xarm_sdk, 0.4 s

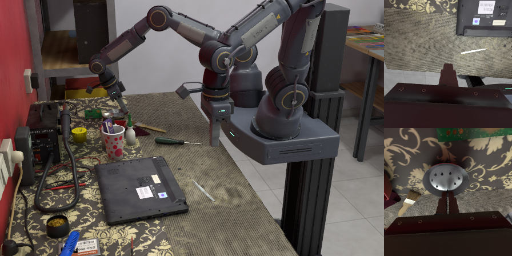R 498 -400 32, -42 0 -91, 0 -100 0, 3. L 340 383 233, 0 1 -100, 0 -100 -1, 0. Base. Camera 653 1405 747, -22 -89 -41, -97 24 1
right.set_servo_cartesian([498.1, -399.9, 32.0, -179.8, 25.1, 0.2])
right.set_gripper_position(23)
left.set_servo_cartesian([340.4, 383.0, 233.3, -179.6, 0.1, -0.1])
left.set_gripper_position(0)
base.move(0.0, 0.0, 0.0)

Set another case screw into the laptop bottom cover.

right.set_servo_cartesian([497.9, -398.9, 40.4, -179.8, 25.0, 0.2])
right.set_gripper_position(0)
left.set_servo_cartesian([340.4, 383.2, 233.2, -179.7, 0.1, -0.1])
base.move(0.0, -0.1, 0.0)
